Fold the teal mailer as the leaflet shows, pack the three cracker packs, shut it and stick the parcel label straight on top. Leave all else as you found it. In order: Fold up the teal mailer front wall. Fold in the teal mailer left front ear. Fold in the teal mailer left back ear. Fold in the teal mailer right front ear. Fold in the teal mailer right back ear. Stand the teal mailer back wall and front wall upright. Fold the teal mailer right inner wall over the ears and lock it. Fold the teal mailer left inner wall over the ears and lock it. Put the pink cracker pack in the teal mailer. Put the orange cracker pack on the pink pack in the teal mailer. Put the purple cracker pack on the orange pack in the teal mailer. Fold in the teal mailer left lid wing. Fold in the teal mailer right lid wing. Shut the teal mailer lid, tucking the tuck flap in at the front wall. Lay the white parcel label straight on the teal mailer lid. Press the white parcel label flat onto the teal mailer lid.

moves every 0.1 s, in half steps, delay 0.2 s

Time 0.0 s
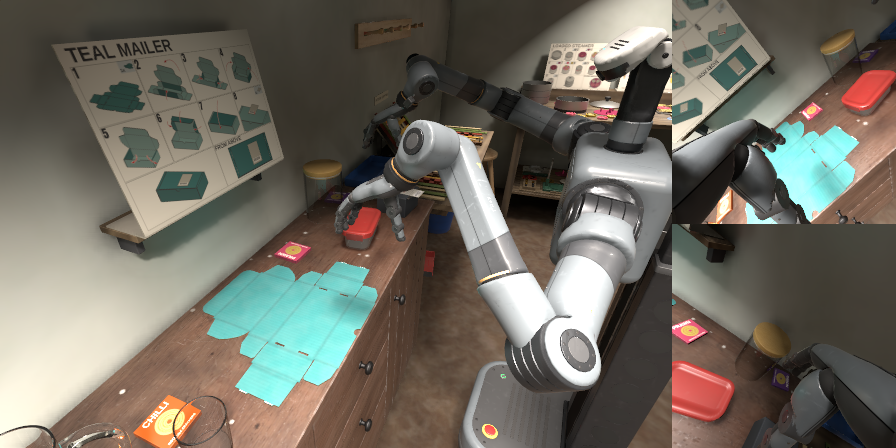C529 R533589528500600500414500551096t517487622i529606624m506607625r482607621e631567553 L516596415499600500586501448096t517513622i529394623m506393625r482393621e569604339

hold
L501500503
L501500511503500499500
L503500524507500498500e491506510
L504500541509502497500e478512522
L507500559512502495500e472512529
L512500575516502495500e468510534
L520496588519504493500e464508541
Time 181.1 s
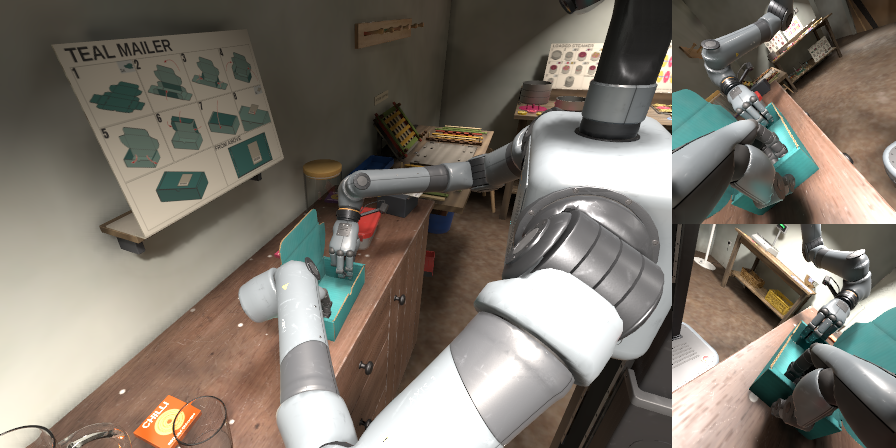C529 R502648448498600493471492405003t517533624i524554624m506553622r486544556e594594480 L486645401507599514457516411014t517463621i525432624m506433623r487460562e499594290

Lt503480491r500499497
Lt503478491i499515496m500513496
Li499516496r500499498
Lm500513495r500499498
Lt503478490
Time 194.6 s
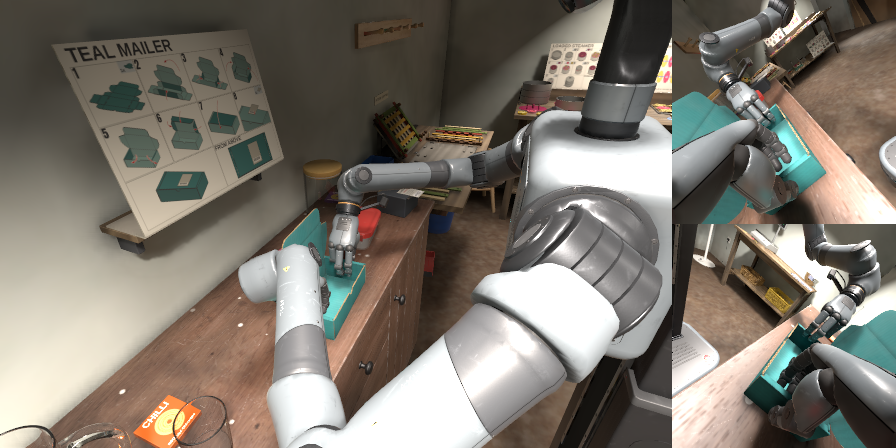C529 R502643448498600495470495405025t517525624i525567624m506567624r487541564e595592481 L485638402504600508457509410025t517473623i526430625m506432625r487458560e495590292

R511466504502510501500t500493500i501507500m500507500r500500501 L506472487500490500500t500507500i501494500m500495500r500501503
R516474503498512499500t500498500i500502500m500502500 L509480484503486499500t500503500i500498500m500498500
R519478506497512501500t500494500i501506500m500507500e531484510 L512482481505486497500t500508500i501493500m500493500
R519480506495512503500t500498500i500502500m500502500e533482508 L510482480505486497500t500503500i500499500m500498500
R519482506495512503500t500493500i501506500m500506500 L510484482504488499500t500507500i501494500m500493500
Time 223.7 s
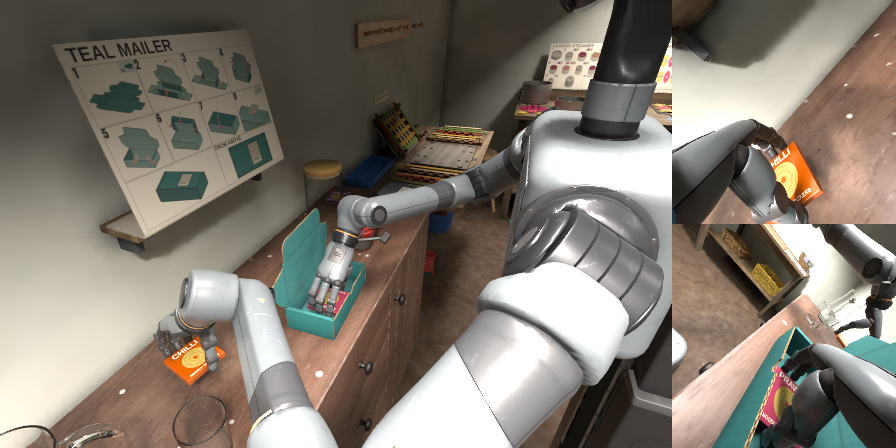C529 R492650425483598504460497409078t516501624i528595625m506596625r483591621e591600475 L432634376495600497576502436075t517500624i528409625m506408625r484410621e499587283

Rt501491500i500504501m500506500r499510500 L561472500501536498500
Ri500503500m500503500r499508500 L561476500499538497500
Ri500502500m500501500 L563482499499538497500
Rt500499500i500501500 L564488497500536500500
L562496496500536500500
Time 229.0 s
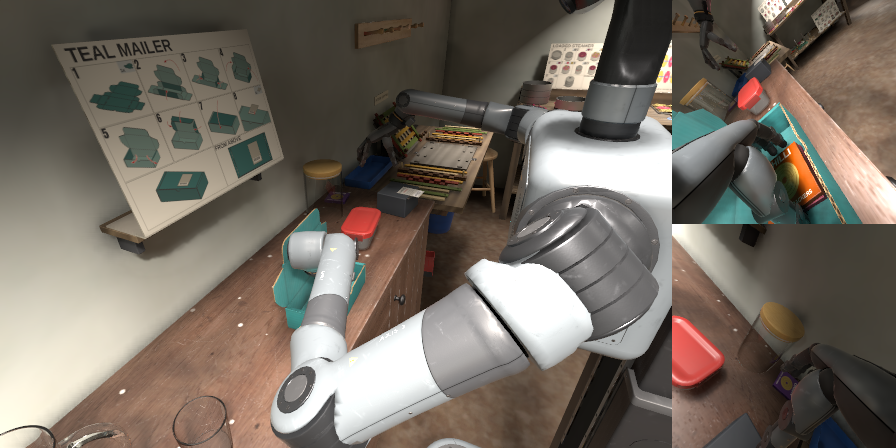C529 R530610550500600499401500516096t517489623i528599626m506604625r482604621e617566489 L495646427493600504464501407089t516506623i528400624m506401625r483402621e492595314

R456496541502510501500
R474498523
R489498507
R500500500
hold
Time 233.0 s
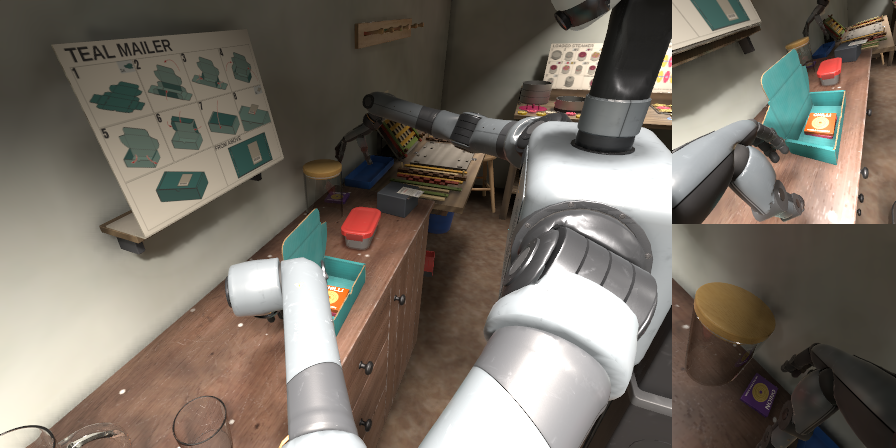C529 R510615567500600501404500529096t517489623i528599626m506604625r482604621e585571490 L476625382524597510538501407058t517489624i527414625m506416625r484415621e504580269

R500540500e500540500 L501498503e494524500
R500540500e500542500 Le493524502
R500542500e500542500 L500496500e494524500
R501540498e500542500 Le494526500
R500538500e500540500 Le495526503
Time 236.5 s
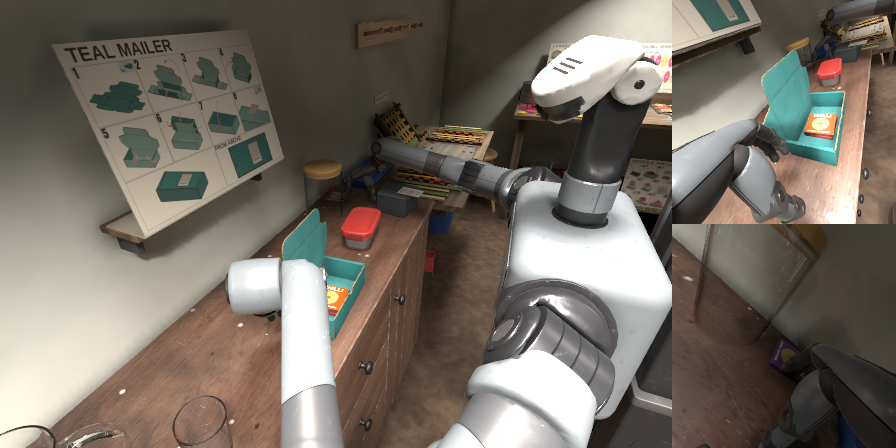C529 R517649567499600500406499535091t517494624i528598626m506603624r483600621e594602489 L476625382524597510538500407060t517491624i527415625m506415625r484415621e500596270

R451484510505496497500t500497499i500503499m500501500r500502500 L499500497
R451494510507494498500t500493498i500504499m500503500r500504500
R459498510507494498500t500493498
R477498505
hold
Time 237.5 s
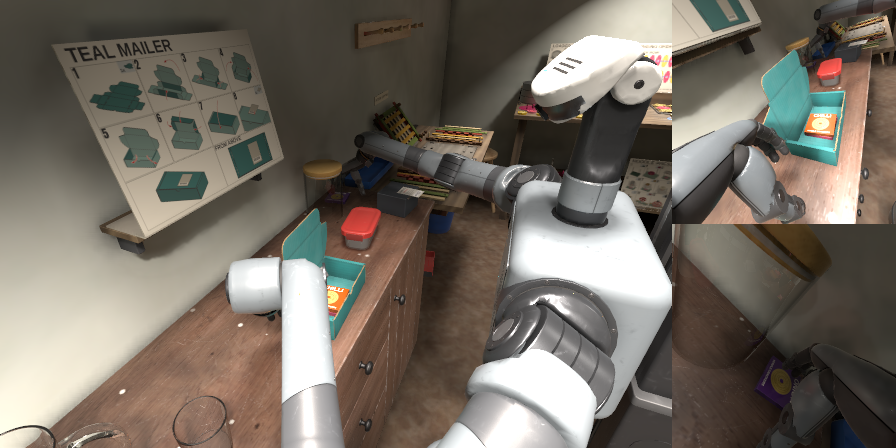C529 R505644570501600506405499531096t517489623i529604624m506604625r482605621e576596487 L476625382524597510538500407060t517491624i527415625m506415625r484415621e500595270

R508510500494504500500t500502501
R506510500494504500500t500503501i500498501m500497501r500497500
R506510500494504500500i500498500
R506508502496504501500m500498500
R502512501497502501500
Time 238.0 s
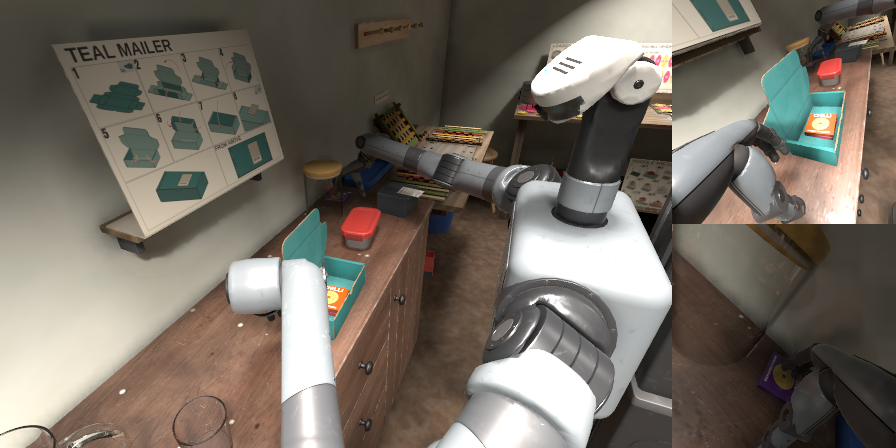C529 R506647570500600502406500535092t517493624i529601625m506601625r483601621e576596487 L476625382524597510538500407060t517491624i527415625m506415625r484415621e500595270

R501520498
R501522498
R503526499
R502526501
Rm500501501
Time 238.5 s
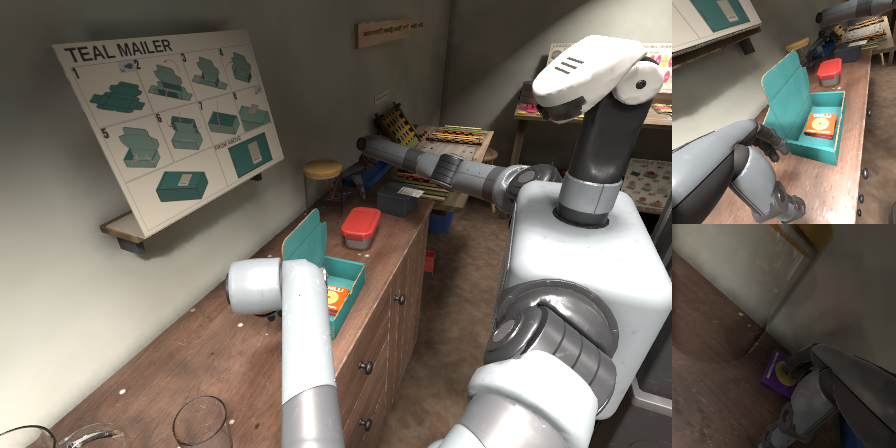C529 R506649570498600501407498536089t517494624i528599625m506600624r483600621e574596487 L476625381524597510538500407060t517491624i527415625m506415625r484415621e500595270

R503524499
hold
Rm500503502
Rt500498499i500502500m500505502r500501500
R507524498495500494500i500503500m500507502r500502500
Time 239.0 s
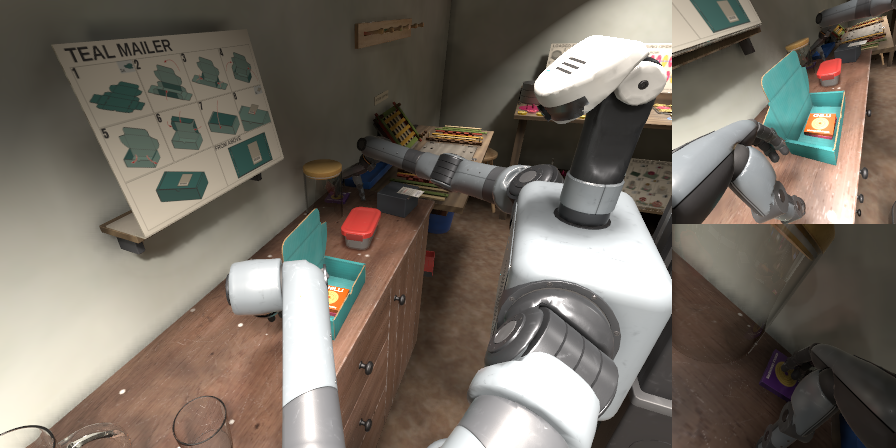C529 R506649570497600502407497536088t517494624i528599624m506598623r483600621e573596486 L476625381523597510538500407060t517491624i527415625m506415625r484415621e500595270

R509524497497500497500t500498500i500501500m500507502r500501500
R509524497t500497499i500503499m500511501r500503500
R509524497497500497500i500502500m500511501
R512524495
R517522493t500499500m500507500
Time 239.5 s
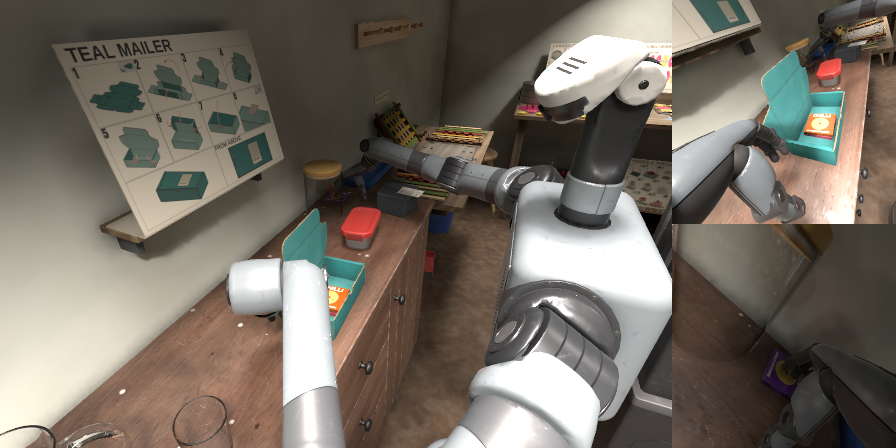C529 R507649570495600502407495535095t517491623i529603624m506603625r482603621e578599487 L476625381523597510538500407060t517491624i527415625m506415625r484415621e500595270

R519520493
R519518493m500499500
R521516492m500496501
R524514491m500490502
R527514494m500487503 L501500503
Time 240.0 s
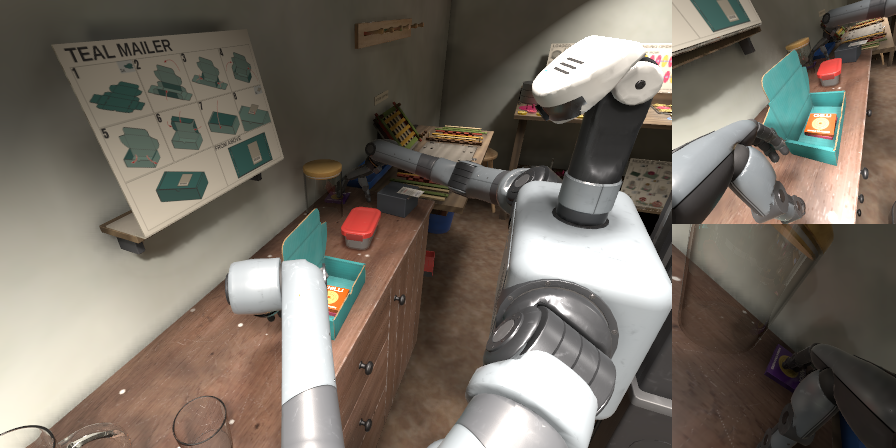C529 R511651568495600502407494535096t517489623i529606624m506617623r482604621e587602488 L476625381524597510538500407060t517491624i527415625m506415625r484415621e500595270

R527514494i500497501m500485503
R525514493i500497501m500484503e528498505
R523514493i500497501m500483502 L499500504
R518516495m500483502
Ri500498501m500484502
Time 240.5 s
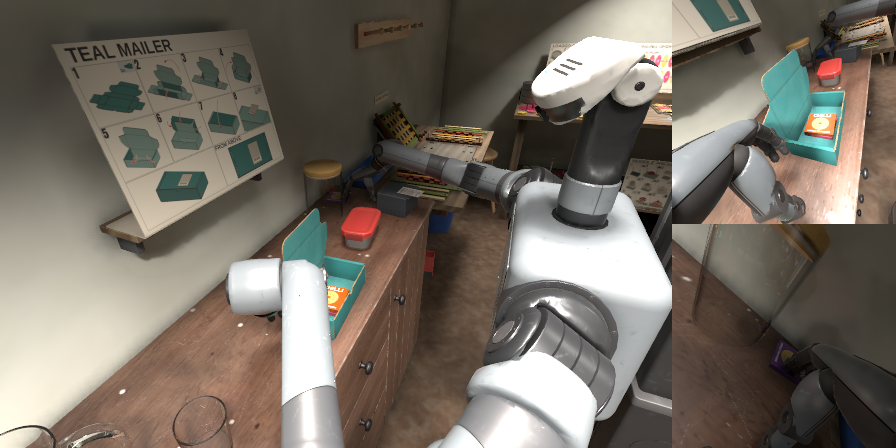C529 R515650567494600502407494535096t517489623i529604624m506613623r482604621e595603489 L476625381524597510538500407060t517491624i527415625m506415625r484415621e500596270

Rm500485503
R504516499m500485503 L499502502
hold
R504516499i500501500m500487502
R499498502i500502499
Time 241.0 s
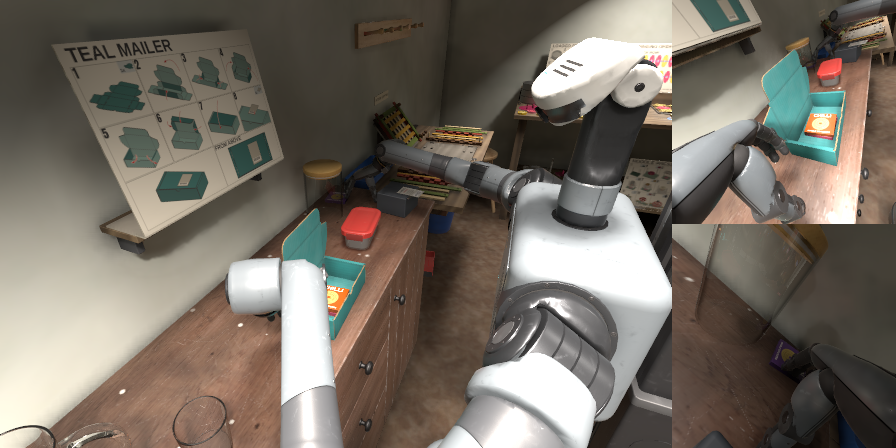C529 R517650567494600502407494535096t517490623i529602625m506605624r482604621e598603489 L476625382524597510538500407060t517491624i527415625m506415625r484415621e500596270

R491478508497500495500i500503499
R469468519501500504500t500498500i500503499m500499501r500502500 L500500500
R453466529505498512500t500501500i500499500m500507499r500499500
R451476529505498512500t500498499i500502499m500513498r500502500
R456484528505498512500r500502500
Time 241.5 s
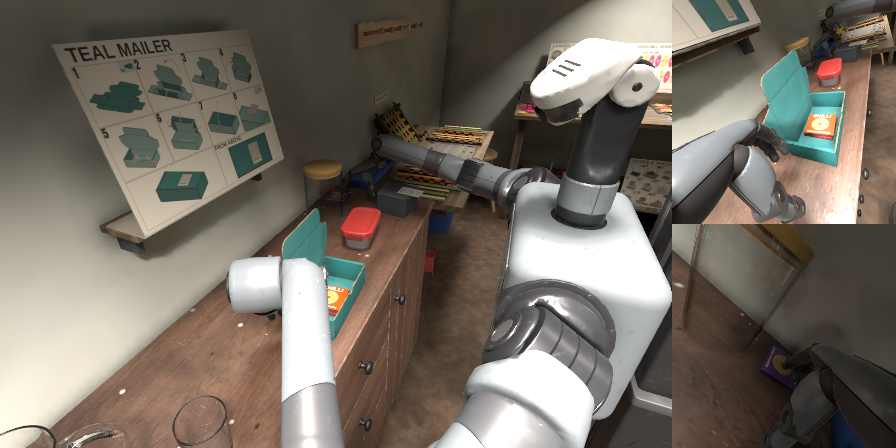C529 R513645570492600502407492535095t517488622i529604624m506595626r482605621e593601490 L476625382524597510538500407060t517491624i527415625m506415625r484415621e500596270

R471494518504500508500
R489498507503500503500i500501500
Rm500501500
hold
hold
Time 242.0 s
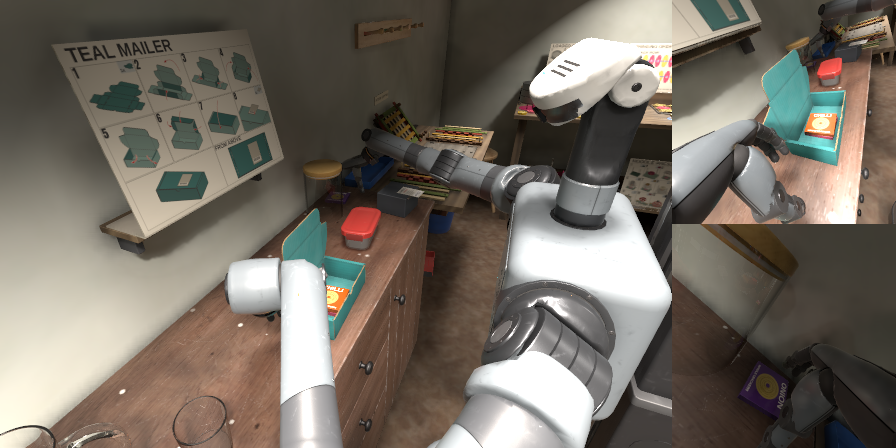C529 R504642575485599505407484533096t517487622i529607623m506606624r482607621e574593487 L476625382524597510538500407060t517491624i527415625m506415625r484415621e500596270

hold
Rt502499500i500501500
Rt525514503i501507497m500505500r500501500
Rt553544495i502517491m500515497r499510497
Rt558575476i503531479m500529490r498522490
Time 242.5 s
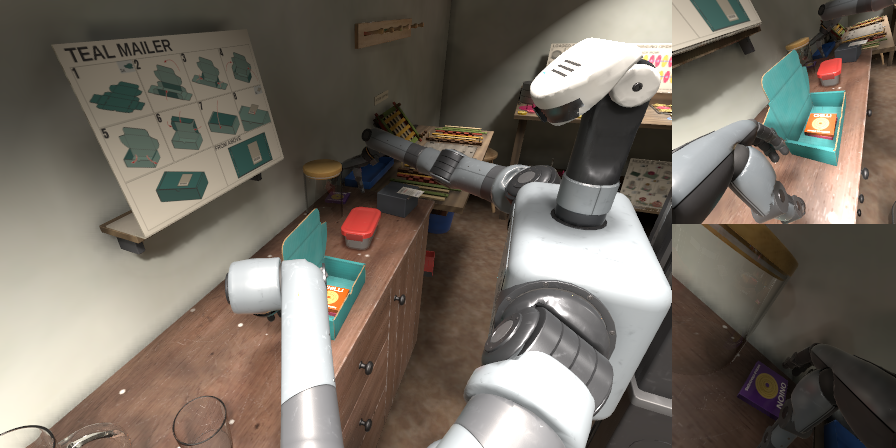C529 R504642575485599505407484533096t518487622i529606623m506607624r482607621e574593487 L476625382524597510538500407060t517491624i527415625m506415625r484415621e500596270

Rt531590457i504530477m500537481r497528484
Rt494576458i502521482m500525485r497525481
Ri501508492m500513490
Rt484517491i500503496m500506494r499505495
Rt491503501i500497503m500490508r500496504
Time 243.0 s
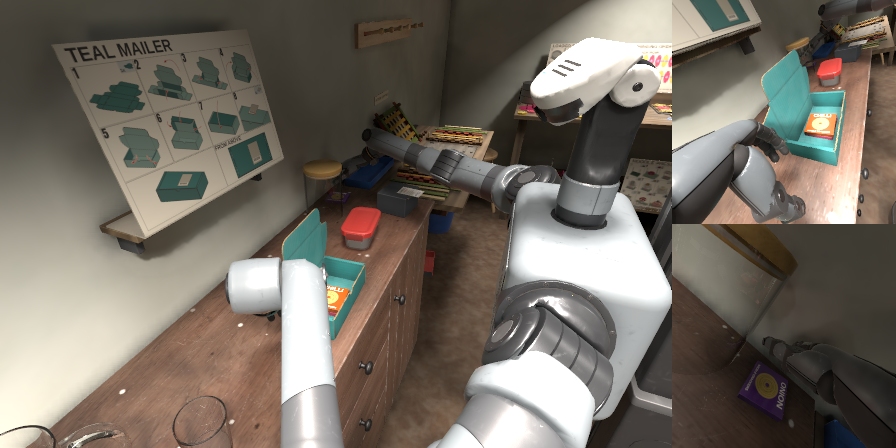C529 R504642575485599505407484533036t574590580i533640600m506647607r479639603e574593487 L476625382524597510538500407060t517491624i527415625m506415625r484415621e500596270

Rt492493510i499490509m500443521r504462521
Rt487486515i497476518m500400496r508414508 L500500500
Rt478481515i497473518m500408454r508403465
Rt480485509m500449440r504437440
Rt486494501m500488461r501480451
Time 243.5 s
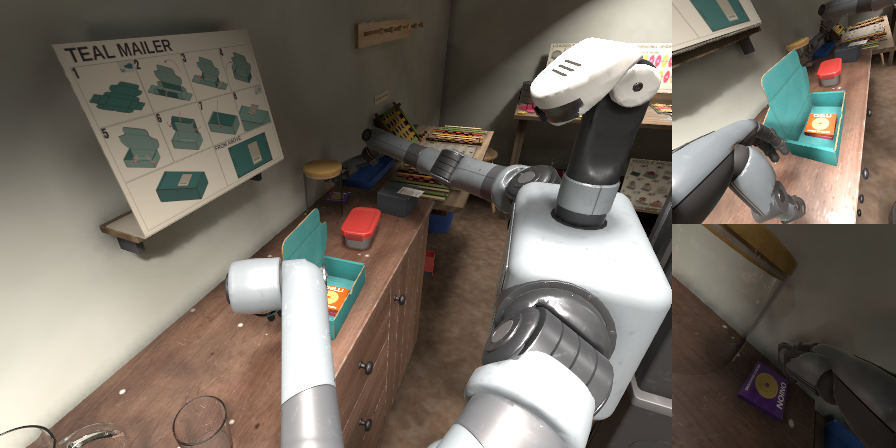C529 R504642575485599505407484533000t554590588i531625613m506569618r485578619e574593487 L476625382524597510538500407060t517491624i527415625m506415625r484415621e500596270

Rt494495501
Rt497498500m500500496r500501494
R496506499500502500500
R487522496503510505500t499499501m500500499r500500499
R477536493505518510500t500499501e551570499
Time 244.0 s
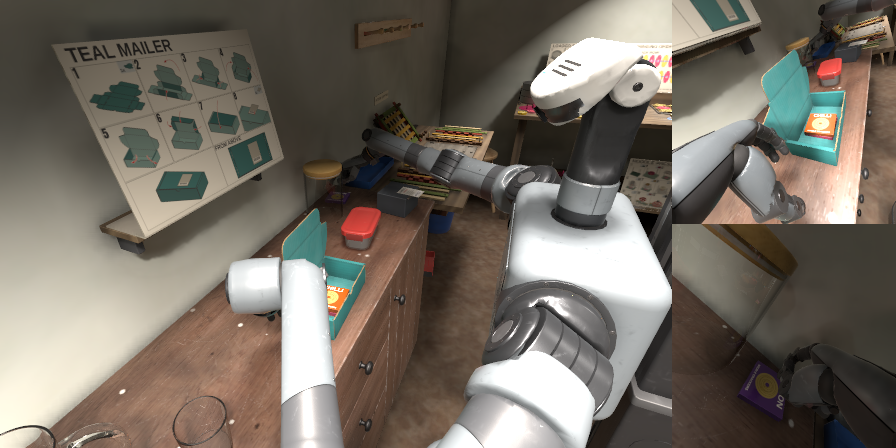C529 R504642575485599505407484534000t535578593i530610621m506541565r487538560e574593487 L476625382524597510538500407060t517491624i527415625m506415625r484415621e500596270

R475542492505522510500
R475540492505518510500
R483534495502510507500
R494526498
R497526501
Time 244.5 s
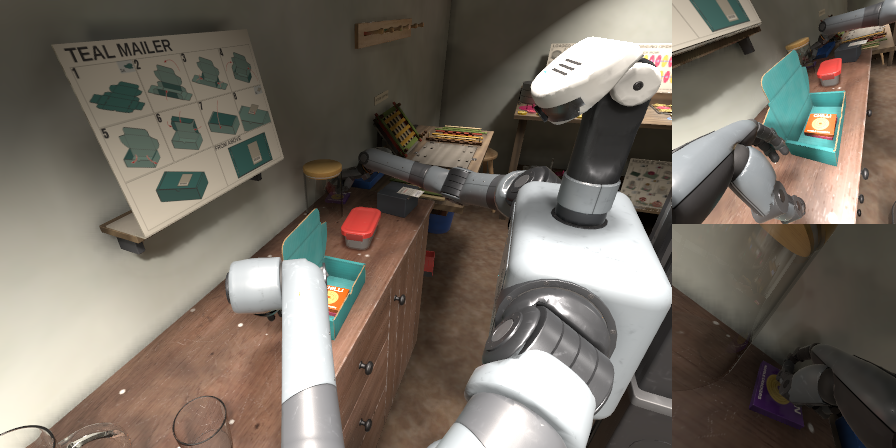C529 R499651573480597511414477546000t535577594i530610621m506541564r487537559e582606486 L476625382524597510538500407060t517491624i527415625m506415625r484415621e500596270

R502522501501500498500
R511508497499498496500
R521498494498498493500
R525496493496498492500
R525494493494498492500
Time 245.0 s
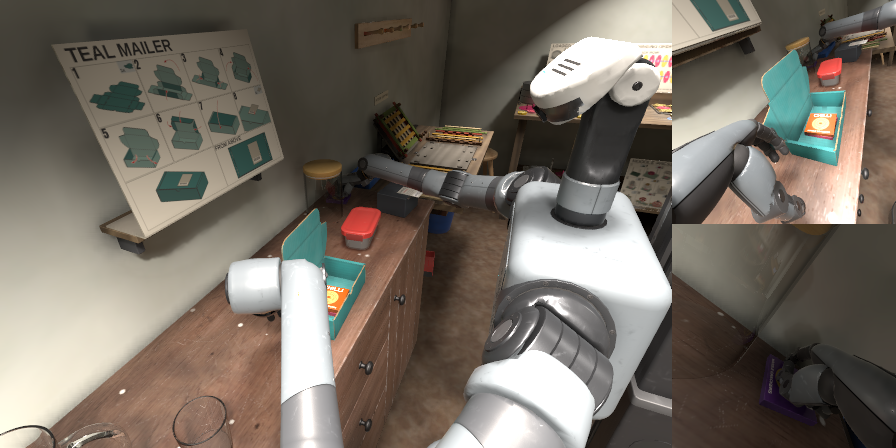C529 R499656573481598510414478547000t535577594i530611621m506541564r487537559e581608485 L476625382524597510538500407060t517491624i527415625m506415625r484415621e500596270

R525494493494498492500i500499500
R525494493497498491500
R526494491496498492500
R526494491494498492500
R525494493494498492500
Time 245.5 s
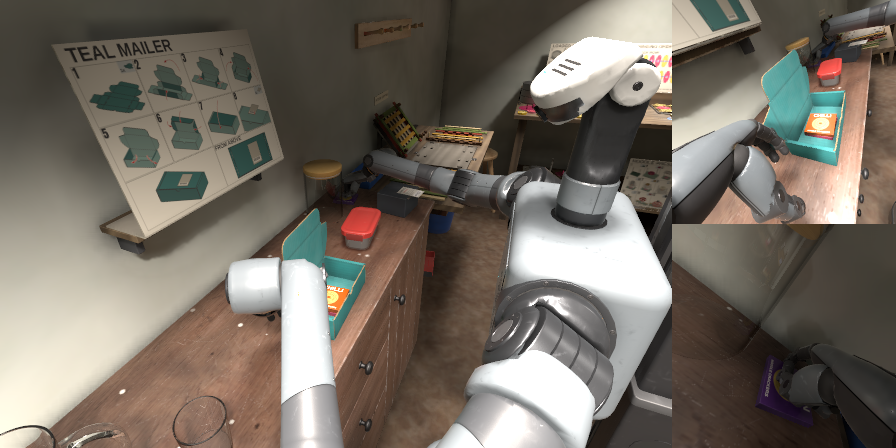C529 R506655571488599507412486546000t535577594i530610620m506541564r487537559e587608487 L476625382524597510538500407060t517491624i527415625m506415625r484415621e500596270

R518490495496498492500
R506476502498494493500
R491464503500488494500
R484464499500484492500
R481468494502482492500
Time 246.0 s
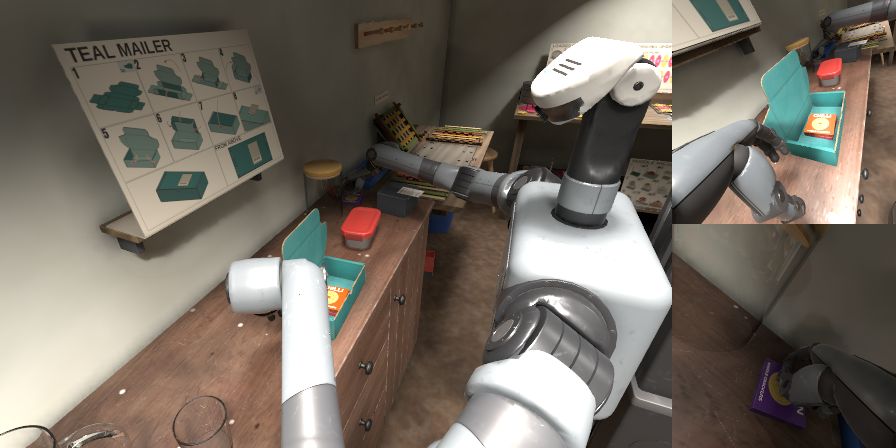C529 R511651570495600503410494543000t535577594i530610620m506541564r487537559e589606488 L476625382524597510538500407060t517491624i527415625m506415625r484415621e500596270

R483472493504484493500
R489478494504486493500
R494488498
hold
hold
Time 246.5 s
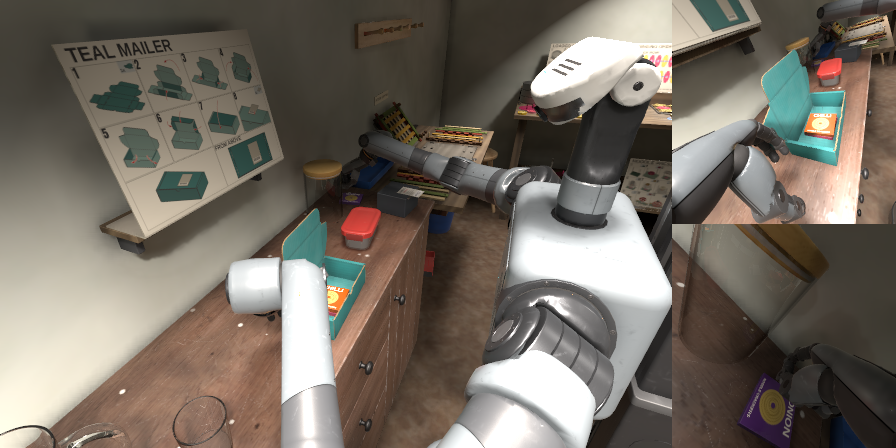C529 R507644569500600506404499529000t535577594i530610620m506541564r487537559e581599488 L476625382524597510538500407060t517491624i527415625m506415625r484415621e500596270

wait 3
Rt500490511i500499501m500499507r500499502
Rt496468526i500498502m500504531r501496516
Rt489433530i499495503m500527553r500517551
Rt485424518m500560551r497550559
Rt486443504i500498501r495567542
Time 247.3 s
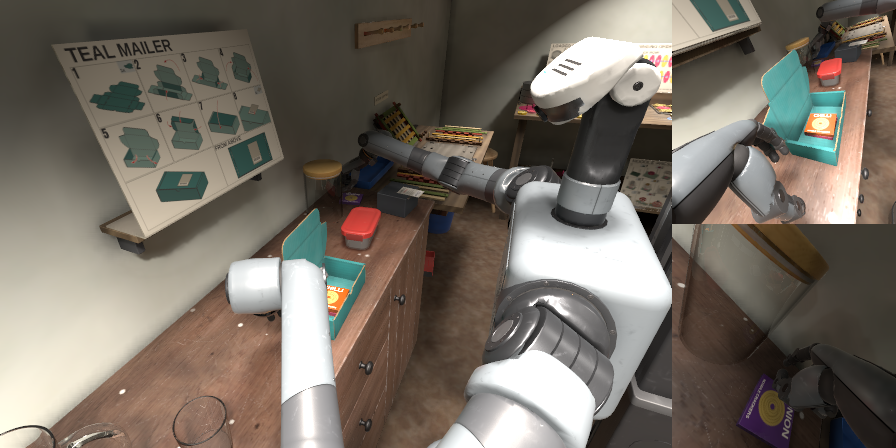C529 R507644569501600506404499529000t535567606i529609621m506539574r487535564e580599488 L476625382524597510538500407060t517491624i527415625m506415625r484415621e500596270

Rt491468495r495555513
Rt495486496m500519499
Rr499512498
hold
hold
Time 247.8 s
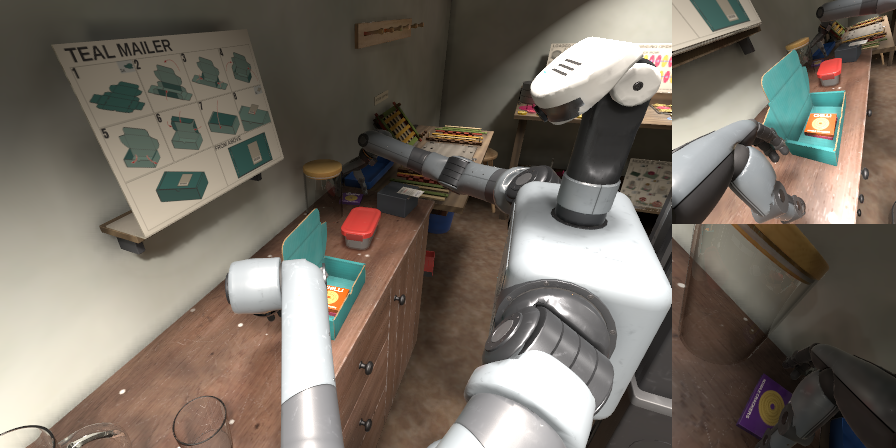C529 R507644569501600506404499529096t517489622i529606623m506603625r482603622e580599488 L476625382524597510538500407060t517491624i527415625m506415625r484415621e500596270

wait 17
R500508500t500501500i500499500m500499500r500499500
R499516502t500502501i500498501m500498500r500498500
R501518503
R501516503
R501520503
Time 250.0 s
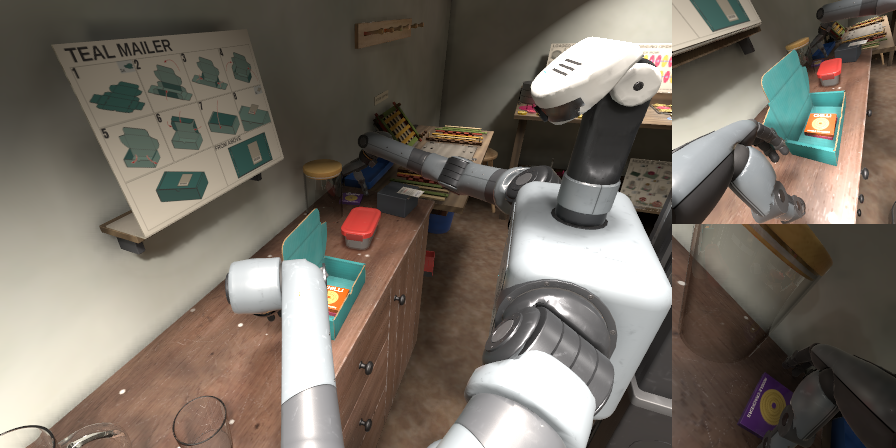C529 R507645569501600506404499529096t517488622i529605623m506606624r482606621e579599488 L476625382524597510538500407060t517491624i527415625m506415625r484415621e500596270

R500520500
R500522500
R500520500
R500512500
hold
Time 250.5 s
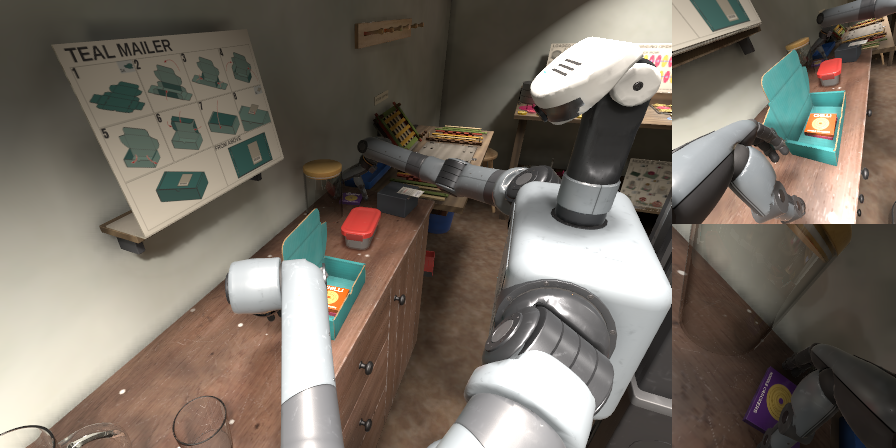C529 R507651569500600505404499529096t517489622i529604624m506605624r482605621e578600487 L476625382524597510538500407060t517491624i527415625m506415625r484415621e500596270

hold
Rt500507501i500498500m500497500r500497500
Rt500513501i499492500m500491500r501491500
Rt500515501i499487500m500487500r501488500
Rt500512500i499487500m500487500r501488500
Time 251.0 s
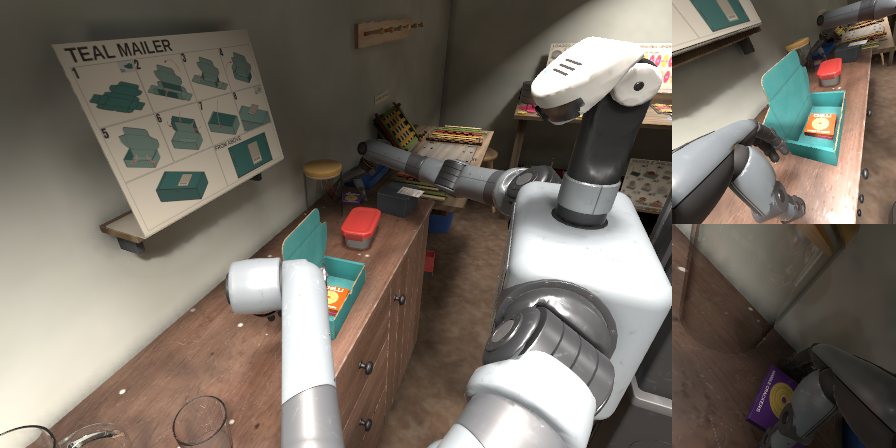C529 R507652569500600506404498529095t517492623i529602624m506604624r482603621e577600487 L476625382524597510538500407060t517491624i527415625m506415625r484415621e500596270

Rt500507500i499494500m500494500r500495500
Rm500500501r500499500
Rt500509501i500495501m500499501r500499500
Rt500515501i499492501m500497500r500498500
Rt500517501m500496500
Rr500497500
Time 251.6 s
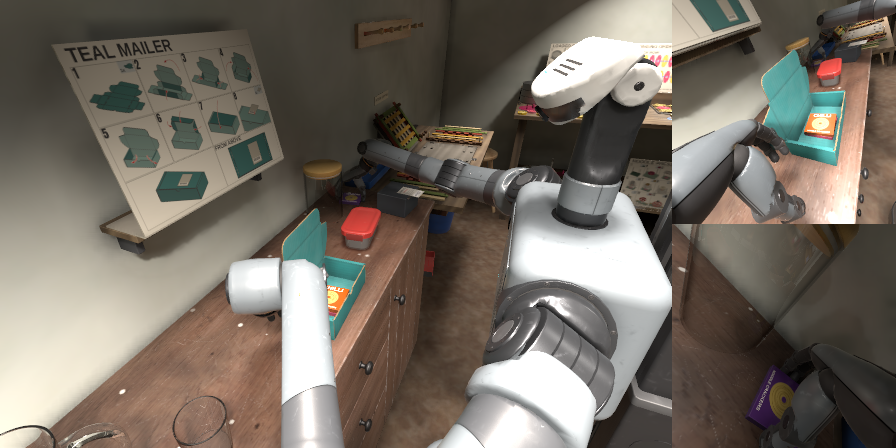C529 R507652569500600506404499529076t517500623i528592625m506594625r483594621e577600487 L476625382524597510538500407060t517491624i527415625m506415625r484415621e500596270

hold
Ri499492501
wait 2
R500502500 L499502502
R500498500e504492501 Le503496499
R499488502e502482501 Le503490499
R500478500e500476500 Le505486497
R501472498e500474500 L501502498e505484497
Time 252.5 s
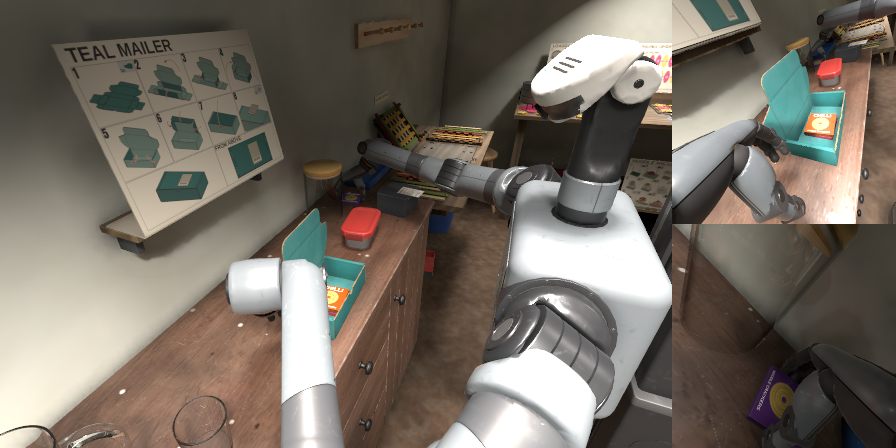C529 R507651569501600505404499529075t516502624i528592625m506594625r483593621e578600487 L476625382524597510538500407060t517491624i527415625m506415625r484415621e500596270

R501468498e500468500 L501502498e507478498
R500466500t502515500r500497501e500466500 Le507478498
R500462500e500464500 L501502498e507478498
R500458500e500462500 Le507478498
R500456500e502460501 L500502500e506476502
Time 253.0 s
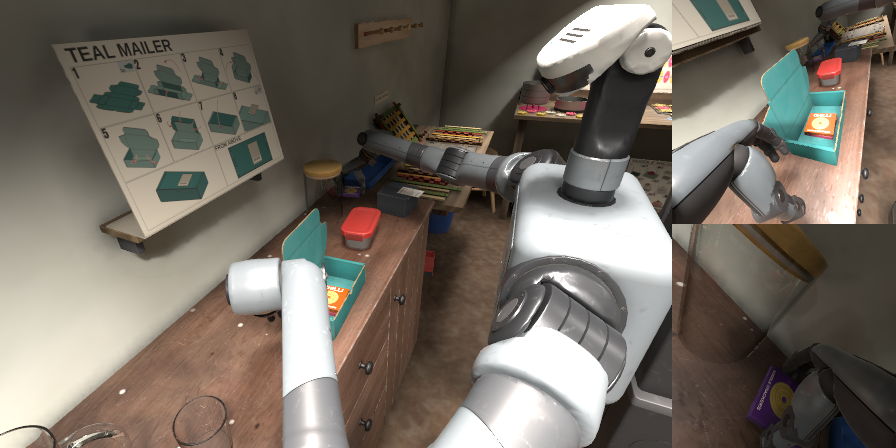C529 R507643569501600506404499529075t516502624i528592625m506594625r483592621e578592487 L476625382524597510538500407060t517491624i527415625m506415625r484415621e501590269

R502456501e504462501 L500502500e504478501
R502458501e504464501 Le506480502
R500462500e502464501 Le506480502
R498464499e498464499 L499500497e506478500
R498466499e498466499 Le506478500
